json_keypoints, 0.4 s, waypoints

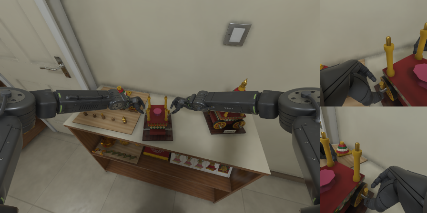R 625 -67 89, -5 51 -86, 99 12 1, 15, tips 13 20 104, 13 59 106, 5 36 59, -8 33 52, -18 33 48. L 627 94 89, -6 -46 -88, -100 9 2, 16, tips 13 -20 105, 13 -58 105, 5 -37 58, -9 -34 52, -19 -33 47. Base. Head 0 45. Camera 137 0 608, 70 0 -71, 0 -100 0
{"right": {"points": [631.9, -128.1, 192.4, 608.0, -69.3, 89.1, 642.8, -64.9, 89.5], "thumb": [12.5, 20.0, 104.5], "index": [13.2, 59.0, 105.6], "middle": [5.5, 36.5, 58.8], "ring": [-8.4, 33.2, 52.1], "little": [-18.0, 33.0, 47.6]}, "left": {"points": [633.4, 149.4, 195.1, 609.0, 95.4, 89.3, 644.5, 92.2, 88.7], "thumb": [12.5, -19.6, 104.5], "index": [12.9, -58.5, 105.3], "middle": [5.3, -37.1, 57.7], "ring": [-8.5, -34.4, 52.1], "little": [-18.6, -33.5, 47.5]}, "base": [0.0, 0.0, 0.000], "head": [0.001, 0.787]}

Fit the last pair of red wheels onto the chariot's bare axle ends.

{"right": {"points": [506.3, -171.5, 245.8, 478.4, -109.9, 145.1, 513.8, -108.2, 142.6], "thumb": [12.6, 19.6, 104.5], "index": [13.2, 59.1, 105.5], "middle": [5.4, 36.7, 61.8], "ring": [-8.4, 33.2, 54.1], "little": [-18.1, 32.6, 49.6]}, "left": {"points": [510.3, 172.6, 247.8, 481.0, 113.7, 145.9, 516.2, 112.2, 142.7], "thumb": [12.2, -19.8, 104.7], "index": [12.7, -58.7, 105.3], "middle": [5.3, -36.8, 62.0], "ring": [-8.5, -34.2, 55.5], "little": [-18.0, -33.4, 49.5]}}
